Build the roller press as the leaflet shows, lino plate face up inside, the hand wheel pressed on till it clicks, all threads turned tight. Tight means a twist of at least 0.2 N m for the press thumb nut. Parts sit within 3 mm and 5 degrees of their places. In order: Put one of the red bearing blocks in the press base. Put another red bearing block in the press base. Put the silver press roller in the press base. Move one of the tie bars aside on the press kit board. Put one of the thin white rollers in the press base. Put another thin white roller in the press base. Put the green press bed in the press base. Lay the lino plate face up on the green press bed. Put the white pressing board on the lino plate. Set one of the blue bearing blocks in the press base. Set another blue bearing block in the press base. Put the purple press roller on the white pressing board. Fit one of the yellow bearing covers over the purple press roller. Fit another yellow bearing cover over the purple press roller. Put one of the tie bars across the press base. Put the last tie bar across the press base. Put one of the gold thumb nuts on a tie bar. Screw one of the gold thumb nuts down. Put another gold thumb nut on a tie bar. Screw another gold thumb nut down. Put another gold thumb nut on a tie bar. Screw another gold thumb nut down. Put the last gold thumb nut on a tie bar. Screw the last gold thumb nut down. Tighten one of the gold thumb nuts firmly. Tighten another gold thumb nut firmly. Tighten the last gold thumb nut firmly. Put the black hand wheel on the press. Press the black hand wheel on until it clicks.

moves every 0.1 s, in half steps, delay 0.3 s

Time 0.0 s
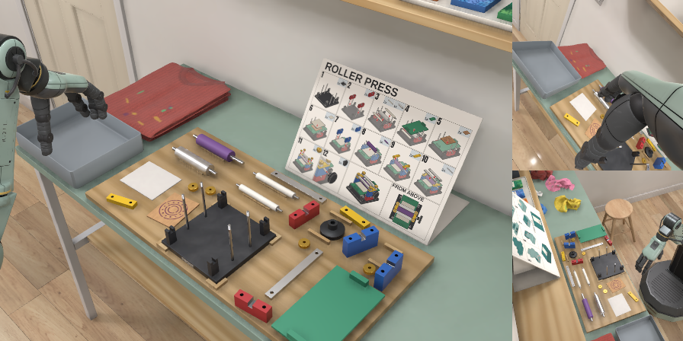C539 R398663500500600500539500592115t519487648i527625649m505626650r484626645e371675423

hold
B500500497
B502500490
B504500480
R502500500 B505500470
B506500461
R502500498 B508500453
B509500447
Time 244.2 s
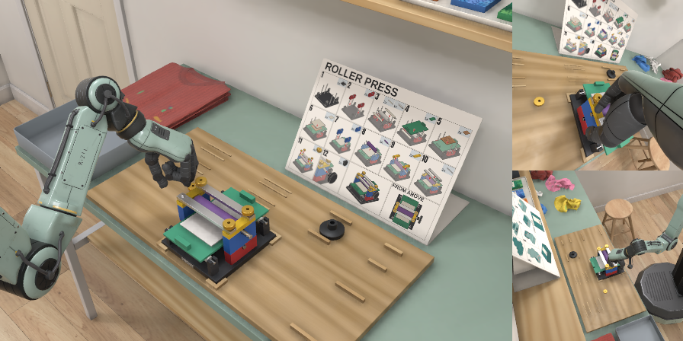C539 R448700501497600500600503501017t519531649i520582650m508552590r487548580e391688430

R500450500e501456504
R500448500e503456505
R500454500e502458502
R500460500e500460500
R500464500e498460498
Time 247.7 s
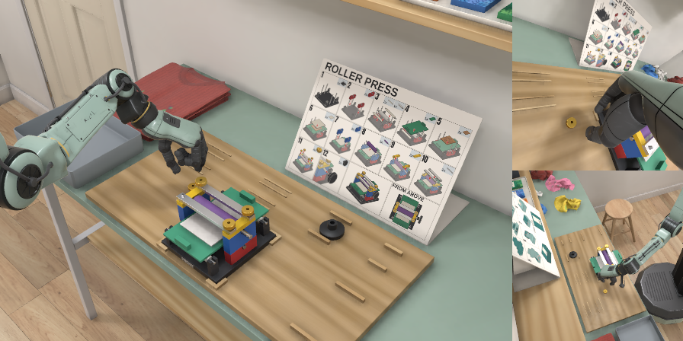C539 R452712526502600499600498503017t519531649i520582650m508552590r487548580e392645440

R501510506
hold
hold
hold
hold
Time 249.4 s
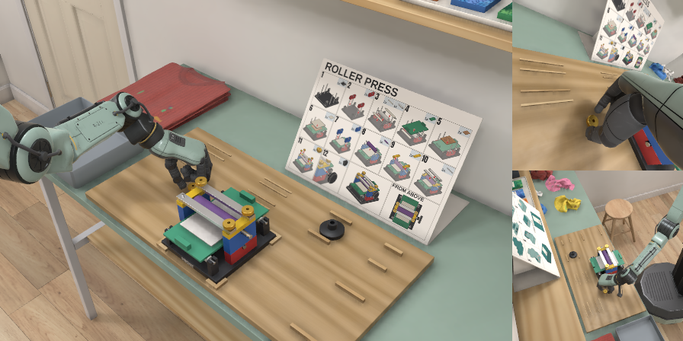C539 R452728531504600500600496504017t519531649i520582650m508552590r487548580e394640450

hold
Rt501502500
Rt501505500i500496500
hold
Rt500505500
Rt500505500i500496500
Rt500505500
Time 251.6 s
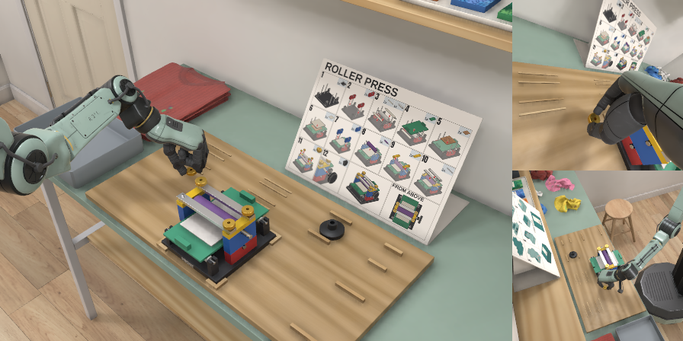C539 R452713531504600501600496504007t519538648i521576650m508552579r487549571e393642446

R503452409498502500500
R502460402
R503472398500502500500
R503482398
R502500421498502500500
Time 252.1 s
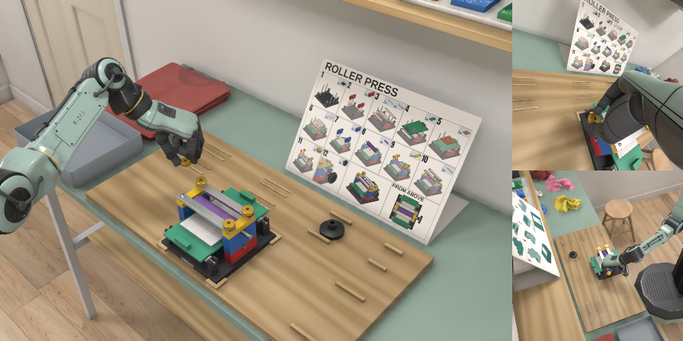C539 R453695510504600501600496503008t519538649i521576650m508554575r487552567e388650426

R502524453
R500528482
R499514496
R500502500
hold
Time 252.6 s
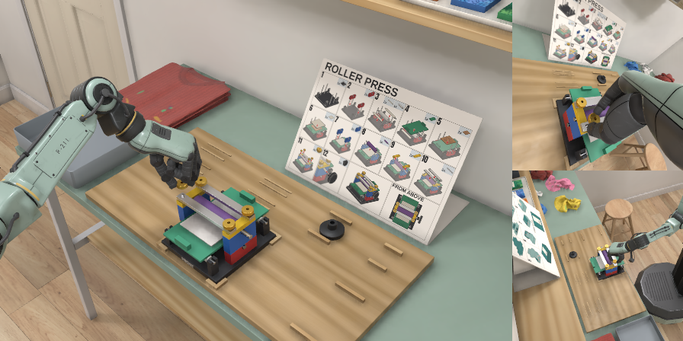C539 R453696493504600501600496502008t519538649i521576650m508554575r487552567e383652412

hold
hold
R500508500
R498516500
R498518500
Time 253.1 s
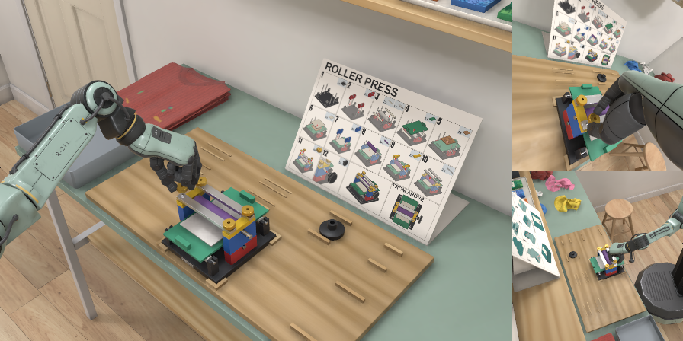C539 R453697493504600500600496502008t519538649i521576650m508554575r487552567e383653411

R498514498
hold
R500502500
hold
hold
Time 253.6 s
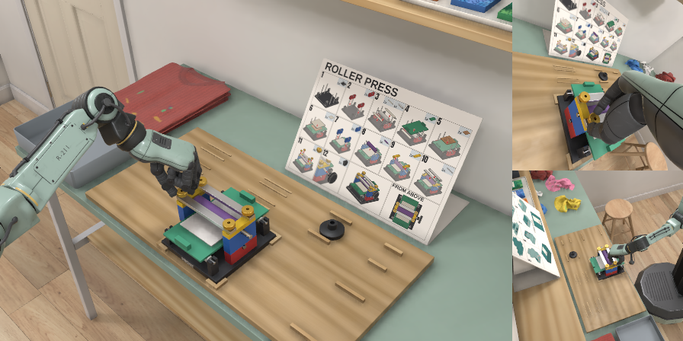C539 R452700493504600500600496502008t520538649i521576650m508554575r487552567e383653411

Rt501509498i501491498
Rt500503499i500497499
Rt500499500i500501500
hold
R500502498t500499500i500501500
Rt500499500
Rt500497500i500503500
Rt500496500i499504500
Rt500496500m500499502r500499502
Rt500497500m500499507r500498506
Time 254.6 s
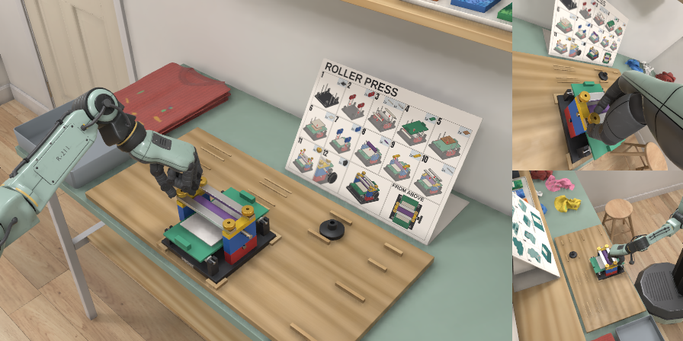C539 R452700493504600500600496502011t519535649i521578650m508554575r487552567e382653410

R500500498500500502500m500498509
R501498488500500508500m500499509r500499506
R499494477499500512500m500498505r500499506
R484494468500500510500m500500503r500499506
R468498469m500501502r500499504
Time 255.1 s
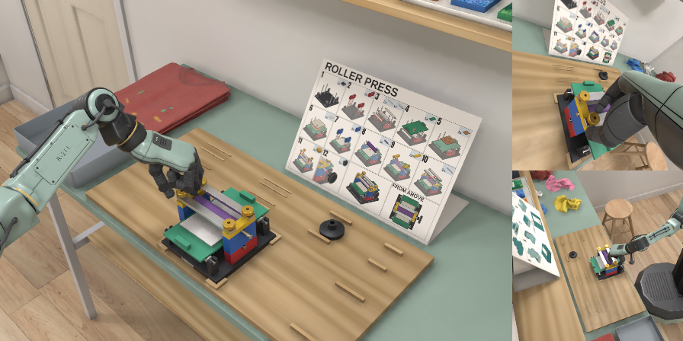C539 R452700492503600500600497502017t519531649i520582650m508552583r487550573e382653410

R454500484
R450500504m499501502
R459500520
R471500529
R486500519
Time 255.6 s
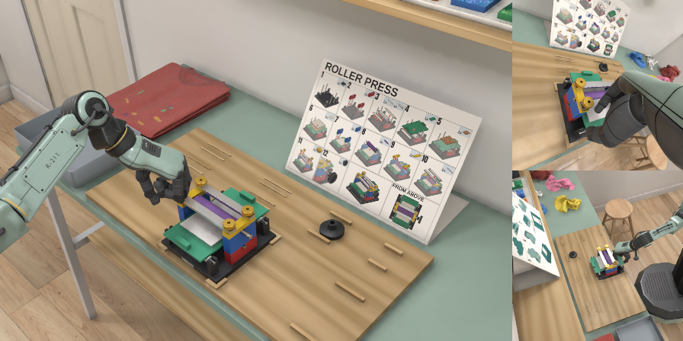C539 R444699486497600501600503502017t519531649i520582650m508552588r487549579e380653404

R495500505500500502500
hold
hold
hold
hold
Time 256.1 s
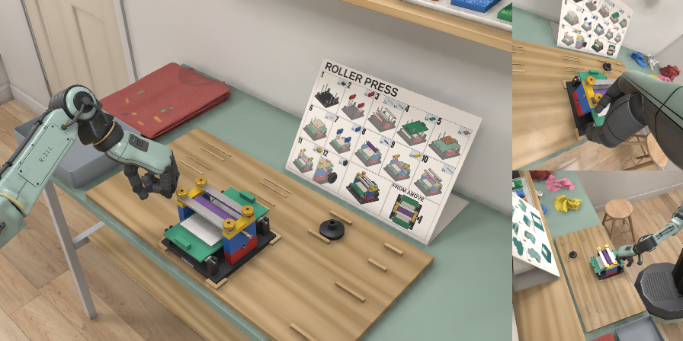C539 R439699491497600500600503502017t519531649i520582650m508552589r487549579e380653406

R511500533
R523500556
R539502539
R546504506
R536500483
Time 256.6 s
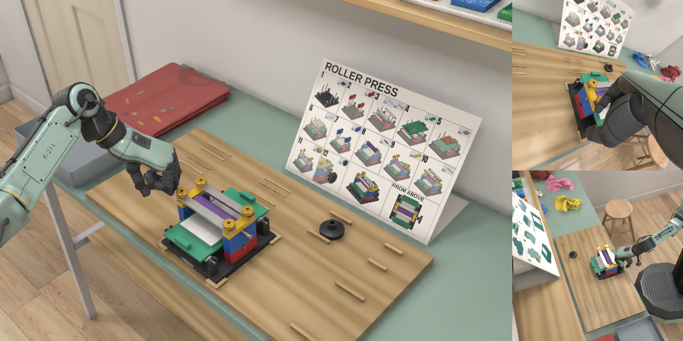C539 R441699495497600501600503502017t519531649i520582650m508552589r487549579e381653408

R522498472
R511500466
R501500465
R488500471i499496500
R478502477i500494500
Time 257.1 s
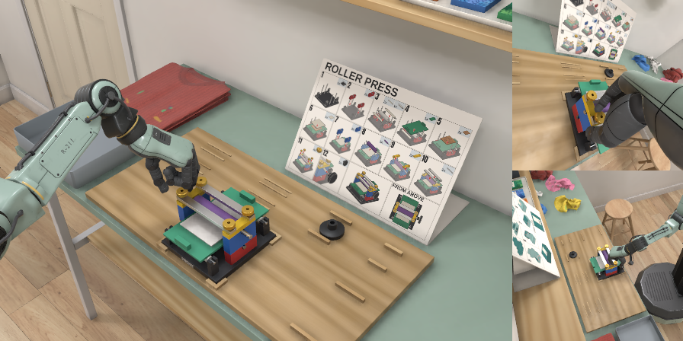C539 R450700495497600501600503502018t519531649i521584650m508552589r487549579e384652413

R471500484i500492499
R465500491i501490499
R458500503i501489498
R459498520i501490498
R482498545
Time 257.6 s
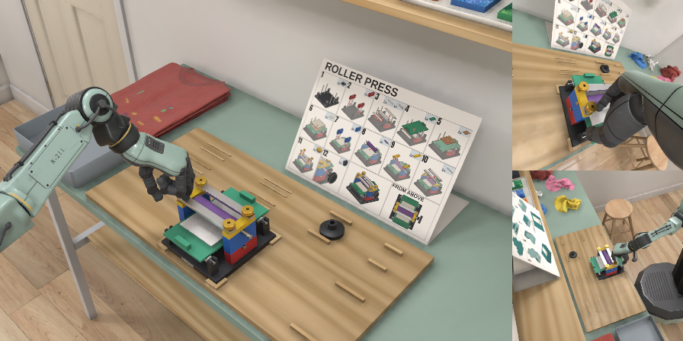C539 R446700489497600500600503502020t519531649i519587651m508552589r487549579e381653407

R510500559i499502500
R535502538i499504501
R546504504i499504501
R537502479
R523498470
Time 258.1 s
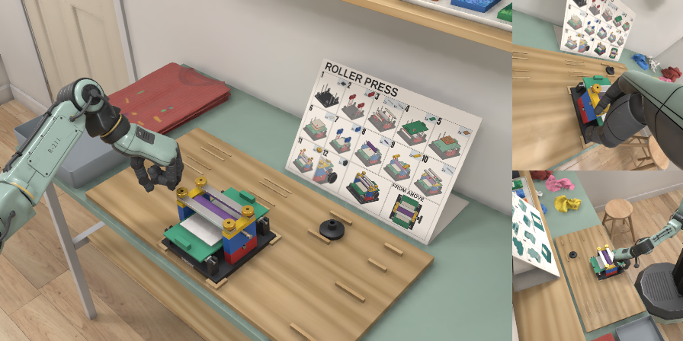C539 R442700498497600500600503502015t519531649i520578649m508552589r487549579e382653412

R511498468i499502500
R501502465
R490502469
R481500475i499495499
R469500481i500494499
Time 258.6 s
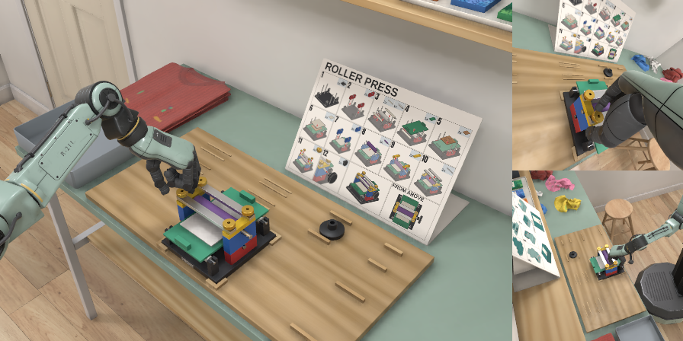C539 R450700494497600501600503502019t519531649i520586651m508552589r487549579e383652412

R463500490i500492499
R458498503i501491498
R459496522i501491498
R480498545i500494499
R510502557i500501501
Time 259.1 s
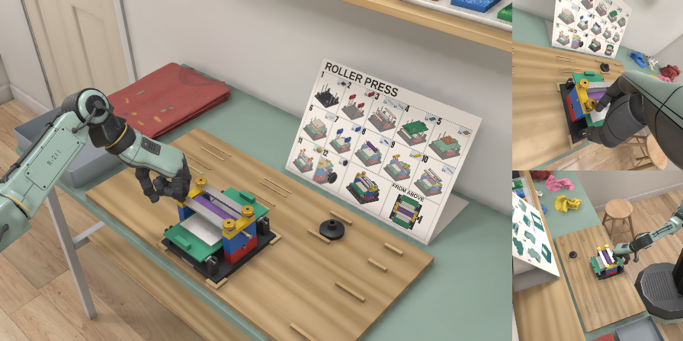C539 R444700488497600500600503502019t519531649i519585651m508552589r487549579e380653406

R537502536i499503501
R548502504
R537502481
R520500472i500501500
R509500467
